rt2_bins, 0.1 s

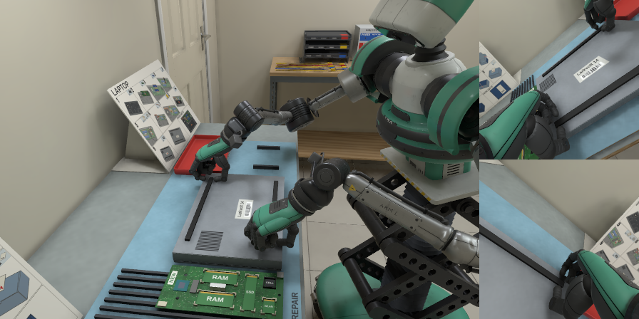R 609 -46 832, 1 0 -100, 97 -24 1, 10, tips 17 29 106, 18 66 107, 6 43 74, -10 40 66, -21 39 60. L 492 232 832, -1 -1 -100, -97 23 0, 10, tips 18 -29 106, 18 -65 107, 6 -43 74, -10 -40 66, -21 -39 60. Base. Camera 606 769 1330, -9 -88 -47, -99 11 -2

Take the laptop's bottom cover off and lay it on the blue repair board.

0 128 128 128 128 128 128 243 128 130 128 128 127 128 128 128 128 128 128 128 128 128 128 128 128 128 128 128 128 244 128 126 128 128 130 128 128 128 128 128 128 128 128 128 128 128 128 128
